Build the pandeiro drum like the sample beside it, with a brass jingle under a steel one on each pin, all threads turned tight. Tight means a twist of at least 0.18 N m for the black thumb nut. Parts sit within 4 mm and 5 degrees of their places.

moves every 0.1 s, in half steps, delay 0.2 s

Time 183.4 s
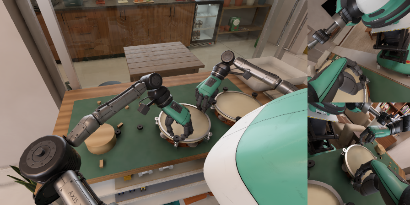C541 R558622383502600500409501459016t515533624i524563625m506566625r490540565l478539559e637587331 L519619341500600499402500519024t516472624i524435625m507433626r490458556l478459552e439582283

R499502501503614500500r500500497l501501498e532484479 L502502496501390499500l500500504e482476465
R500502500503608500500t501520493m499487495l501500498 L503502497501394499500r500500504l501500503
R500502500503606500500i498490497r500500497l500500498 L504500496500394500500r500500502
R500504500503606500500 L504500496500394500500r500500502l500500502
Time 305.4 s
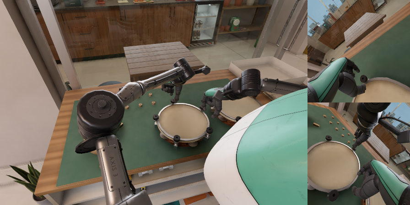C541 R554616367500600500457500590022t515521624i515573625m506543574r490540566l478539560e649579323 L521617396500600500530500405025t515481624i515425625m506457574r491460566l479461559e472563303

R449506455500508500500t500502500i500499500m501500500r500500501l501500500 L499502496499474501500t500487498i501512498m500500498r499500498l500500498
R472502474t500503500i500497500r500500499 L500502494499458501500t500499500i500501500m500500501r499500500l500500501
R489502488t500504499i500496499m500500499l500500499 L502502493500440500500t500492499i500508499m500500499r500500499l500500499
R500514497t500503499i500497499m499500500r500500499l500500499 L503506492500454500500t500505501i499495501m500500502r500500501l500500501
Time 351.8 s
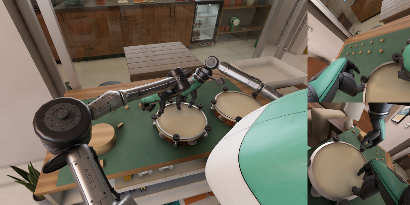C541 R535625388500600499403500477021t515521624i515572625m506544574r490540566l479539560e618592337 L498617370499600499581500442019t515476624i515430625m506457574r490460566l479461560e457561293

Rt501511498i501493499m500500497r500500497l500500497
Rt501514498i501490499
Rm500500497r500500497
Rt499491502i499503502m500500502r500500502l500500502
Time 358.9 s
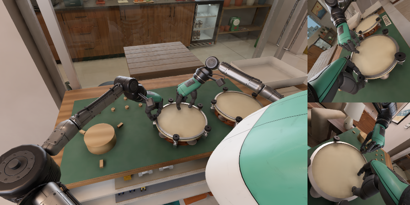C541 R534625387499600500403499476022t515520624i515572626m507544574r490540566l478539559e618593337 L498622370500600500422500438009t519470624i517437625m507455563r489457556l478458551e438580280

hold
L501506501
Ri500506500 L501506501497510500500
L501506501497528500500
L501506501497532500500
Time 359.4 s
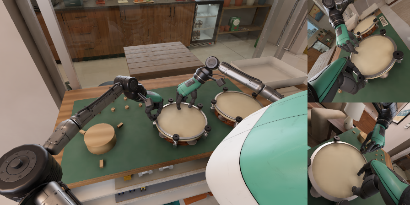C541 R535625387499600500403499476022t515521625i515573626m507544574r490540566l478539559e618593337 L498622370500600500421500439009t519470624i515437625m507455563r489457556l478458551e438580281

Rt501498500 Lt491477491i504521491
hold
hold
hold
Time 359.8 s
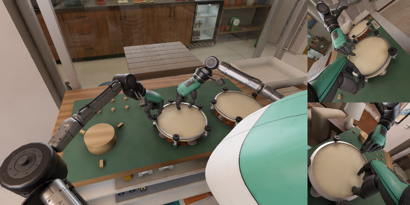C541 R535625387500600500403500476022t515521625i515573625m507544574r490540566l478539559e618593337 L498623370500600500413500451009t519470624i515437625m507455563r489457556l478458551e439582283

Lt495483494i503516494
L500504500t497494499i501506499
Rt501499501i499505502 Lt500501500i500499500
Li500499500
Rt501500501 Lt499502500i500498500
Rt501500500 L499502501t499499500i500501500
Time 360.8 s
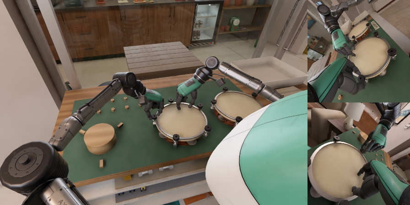C541 R535625387499600500403499476022t515521624i515572626m507544574r490540566l478539559e618593337 L498619370500600499413500451015t519474625i515433625m507455563r489457556l478458551e439580283

Ri500505500 L526488463500472500500t498502500i500498500m500501507r500501503e501484499
L526498463499466501500t497501500m500502507r500502507l501502506
L526502460499462501500m499500506r500501504l501501503
L531502456500462500500m500500502
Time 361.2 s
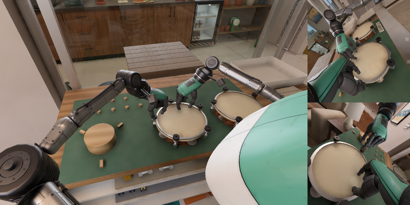C541 R535625387499600500403499476022t515521624i515573626m507544574r490540566l478539559e618593337 L503615364500600499421500439018t517476625i515431625m507457568r490458559l478459553e437578279

L535502452500462500500m500500502r500500502l500500502
Ri499504501 L536504450500462500500m500500502
L534506454499462499500r500500502
L529508458497462500500m500499502r500500502l501500502e512480513
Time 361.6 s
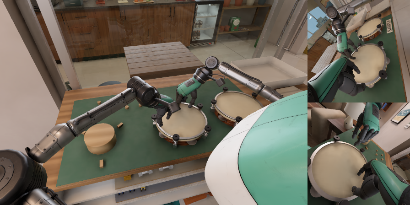C541 R535625387500600500403500476022t515521624i515573625m507544574r490540566l478539559e618593337 L510615354499600500443500418018t516477625i515430625m507457572r490459563l478461557e435573273

Ri499503501 L525508465497466500500
Rt501500501 L523508469500470500500
L523518472500476500500r500501501
Rt501501501 L520520474499476501500
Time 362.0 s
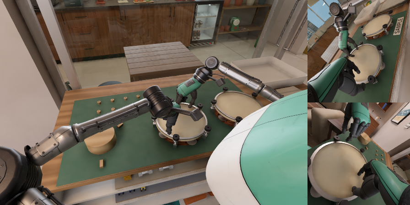C541 R535625387500600500403499476022t515521624i515573625m507544574r490540566l478539559e618593337 L515615347500600500462500408019t516477625i515430625m507456574r490459565l479461559e435569272

Rt501501500 L512516484497450500500
Ri500503501 L506510495497420500500e548468557
L501504501500404500500e567462569
L503504503500400503500
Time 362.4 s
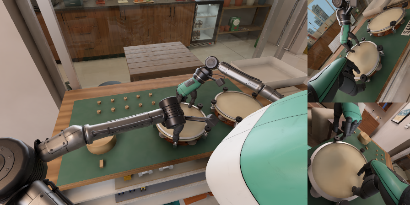C541 R534625387500600500403500476022t515521625i515572625m507544574r490540566l478539559e618592337 L518618342500600500489500401019t516477625i515430625m507456574r490460566l479461559e438567275

L501504501499398501500e585470574
L501502501499404501500
L500502503501436501500
hold
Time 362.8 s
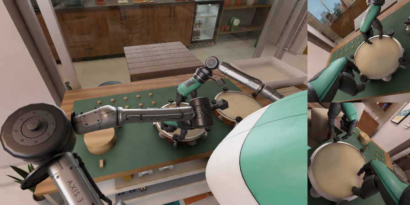C541 R535625387499600500403499476022t515521624i515573626m507544574r490540566l478539559e618593337 L518618342500600500561500420019t516477625i515430625m507456574r490460566l479461559e455556289

Ri500503500
L500504500497500500500
Rt501502500
Ri500502501
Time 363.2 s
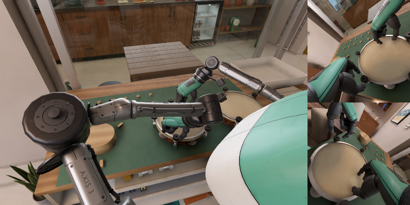C541 R535625387500600500403500476022t515521624i515573625m507544574r490540566l478539559e618593337 L518618342499600500570501428019t516477625i515430625m507456574r490460566l479461559e458555291

L503514503499498499500t500494500i500503501
L505532503499494499500
L505536503499492499500t499494500i500504500
Lt499495500i500507500
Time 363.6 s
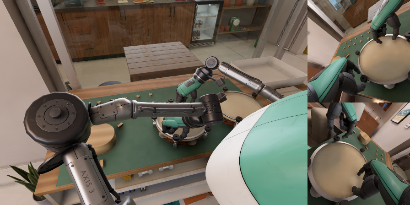C541 R535625387500600500403500476022t515521624i515573625m507544574r490540566l478539559e618593337 L518620342500600500571500429014t516473625i515432626m507456574r490460566l479461559e459556292

Lt499500500i500507500
Lt501495499i501505499
L501506501t501490497i501509497m500500497r500499498l500500498
Ri500502501 Lt502485495i502513495r500500497
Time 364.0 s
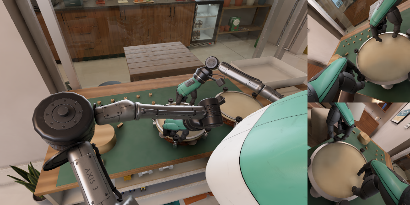C541 R535625387500600500403500476022t515521624i515573625m507544574r490540566l478539559e618593337 L519622342500600500572500431012t515472625i515435626m507456574r490460566l479461559e459557293

Lm500500497l501500497
Ri500501501 Lt501488497i502512497m500500497r500500497
Lt500492498i501508498m500500497r500500497l501499498
Rt501503500 L501504501501514499500t501489497i502511497m500500497l500500498
L500504503501542499500t501488497i502512497m500500497r500500497l500500498e468518485
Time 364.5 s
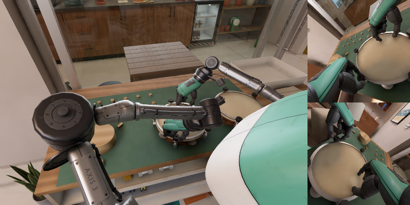C541 R534625387499600500403499476022t515521624i515572625m507544574r490540566l478539559e618593337 L519623342500600499572500431010t515470624i515435625m507456571r490460563l479461556e459557293

L500504503500564497500m500500497l500500498
L500504503499572499500i502513497m500500497r500499497l500499498
L501504501500572500500t500488497m500500497l500499498e445532466
L501504501500572500500t499488497m500500497r500499498l500499498
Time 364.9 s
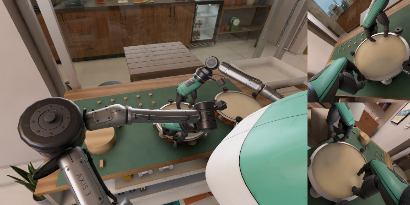C541 R534625387499600500403499476022t515521624i515572626m507544574r490540566l478539559e618593337 L519623342501600500548500413010t517470624i515435626m507456566r490460559l479460554e450560287

Ri499501500 L501504501499562499500
L500506503499544499500t497488497i502514496m500499499r500499499l500499499
Rt501504500 L501504501500530497500
L501504501500526500500t496486496i503516495r500499499
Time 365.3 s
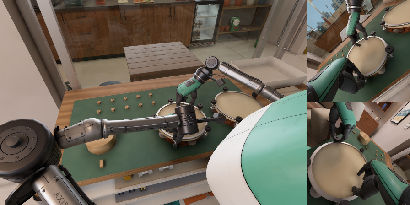C541 R535625387499600500403499476022t515521624i515572625m507544574r490540566l478539559e618593337 L519623342500600500505500400009t519469624i515435626m507456563r490459557l478459552e442564279

L501504501500524500500t496483495i503518494r500499499
L501504501499524499500t496481493i504521492e493514498
Ri500501501 L501504501499524499500t496479492i504523491r499499499
L501504504499524499500t496477491i505525490
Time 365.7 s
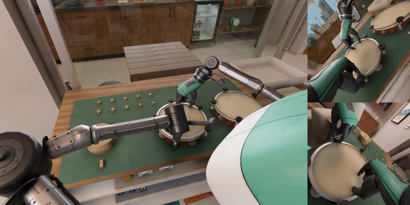C541 R535625387500600500403500476022t515521624i515573625m507544574r490540566l478539559e618593337 L519623342500600501488501401009t519469624i515435626m507455563r490458556l478458551e439567276

L503504503500524500500
L501504501500526500500
L499506501500498500500
Ri500501500
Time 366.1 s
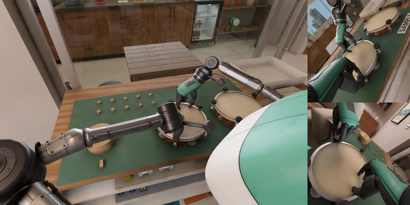C541 R534625387500600500403500476022t515521625i515572625m507544574r490540566l478539559e618593337 L518623342500600501472501404009t518469624i520436626m507455563r489457556l478458551e437569274

hold
hold
Rt501504500
hold
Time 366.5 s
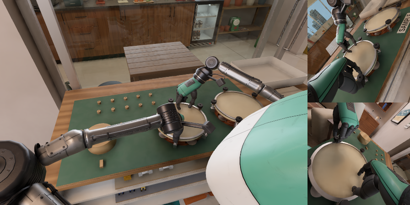C541 R535625387500600500403500476022t515521624i515573625m507544574r490540566l478539559e618593337 L518623342500600501475501403008t517469624i521436626m507455563r489457556l478458551e437568274

L501504504497516500500
L501504504497530500500t499477491
Ri500499501 L500504503497528500500
hold
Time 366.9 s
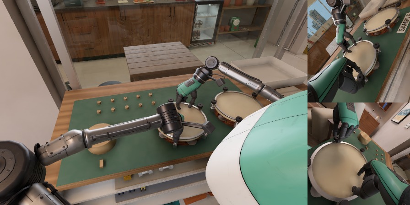C541 R535625387500600500403500476022t515521625i515573625m507544574r490540566l478539559e618593337 L518623342500600501472500404009t518469624i521436626m507455563r489457556l478458551e437569274

L501506501499504499500
hold
hold
Ri501500500 L501504501499510499500
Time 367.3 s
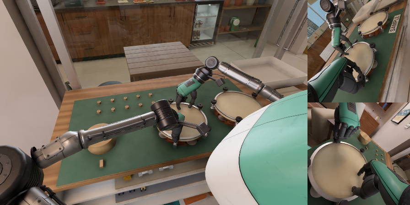C541 R534625387500600500403500476022t515521625i515572626m507544574r490540566l478539559e618593337 L518623343500600500461500408009t520469624i521436626m507455563r489457556l478458551e435570273

Rt502505499 L501504501500516500500
Rt501505499 L501504501500514500500
hold
Ri500499501
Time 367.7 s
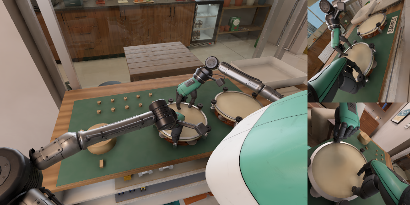C541 R535625388500600500403500476022t515521625i515573625m507544574r490540566l478539559e618593337 L518623343500600500457500410009t520469624i521436626m507455563r489457556l478458551e435571272

hold
hold
L498504504497516500500e508502515
Ri500499500 L498504504499532501500t500477491i498522491
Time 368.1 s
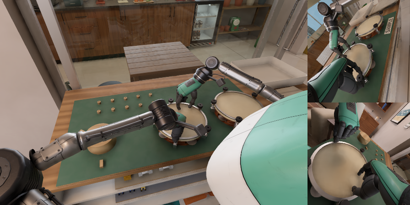C541 R535625387499600500403499477021t515522624i515573625m507544574r490540566l478539559e618593337 L519623342500600500454500411007t518468624i522438625m507455563r489457556l478458551e435571272

Rt501502500 L497504505500542500500
L497504505500540500500
L497504505499526499500
Rt501500500
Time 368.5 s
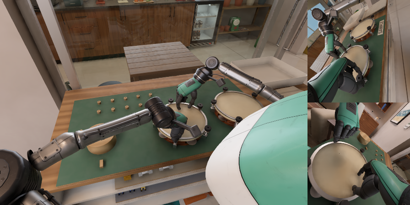C541 R535625387499600500403499476019t515524624i515573625m507544574r490540566l478539559e618593337 L519623342500600500436500423006t520468624i519438625m507455563r489457556l478458551e434573271

Ri501499501 L496504504500502500500
Rt500500501
Rt500500501
Rt500499501 L498504504500508500500t496478492
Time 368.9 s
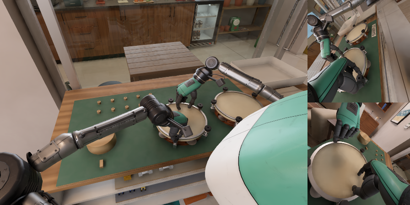C541 R534625387499600500403499476020t516523624i515572625m507544574r490540566l478539559e618593337 L519623342500600500430500428006t521467624i519438625m507455563r489457556l478458551e434573271

L498504504500524500500
L498504504500538500500
Rt499498500 L498504504500542500500
L498504504500534500500
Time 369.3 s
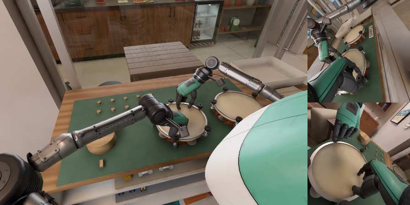C541 R534625387499600500403499477019t516523624i515572626m507544574r490540566l478539559e618593337 L519623342500600500423500436006t521467624i518438625m507455563r489457556l478458551e434574272

Rt499497500 L498504504500520500500t493480492
hold
hold
Rt499497501
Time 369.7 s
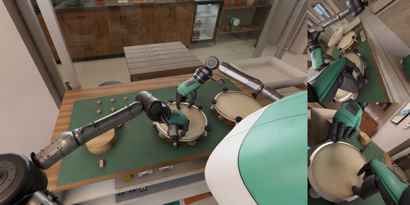C541 R534625387499600500403499477020t516522624i515571626m507544574r490540566l478539559e618593337 L519623342500600500412500452005t523466623i518438625m507455563r489457556l478458551e434577273

hold
Ri501501500 L495502510500510500500
Rt499496501 L497502508500532500500e519510537
L497502508500550500500
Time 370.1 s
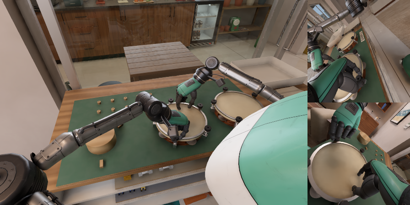C541 R534625387499600500403499477020t515523624i515572625m507544574r490540566l478539559e618593337 L519623341500600500411500455003t521465623i519441625m507455563r489457556l478458551e434577274

Rt498495501 L498502510500556500500
L500502508499546499500t494480492i500515493
R506538498i500502501 L502502509500526500500
L501502510500508500500t498480492i501515493
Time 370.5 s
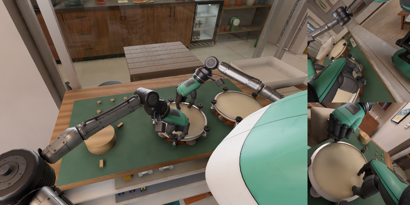C541 R534625387500600500403500477020t515522624i515571625m507544574r490540566l478539559e618593337 L519623341500600500401500484000t521465623i519445623m507455563r489457556l478458551e436579277

Rt499496500 Lt498481493
hold
Rt501497500i501504501
Ri501505501 Lt497483493i500512495
